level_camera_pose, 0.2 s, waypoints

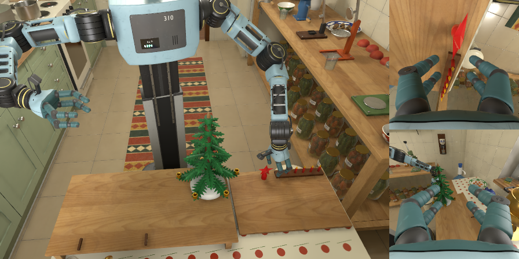R -341 469 602, 96 21 -17, -18 0 -98, 50, tips 19 -33 131, 19 33 131, -19 33 131, -19 -33 131. L 327 871 724, 16 98 6, -32 0 95, 53, tips 19 34 131, 19 -34 131, -19 -34 131, -19 34 131. Base. Camera 948, -2 67 74, 100 2 0
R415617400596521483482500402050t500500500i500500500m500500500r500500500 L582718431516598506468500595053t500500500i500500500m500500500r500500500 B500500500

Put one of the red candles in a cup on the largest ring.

Rm500499499 L582724430516598506468500595030t500488500i500512500m500512500r500488500
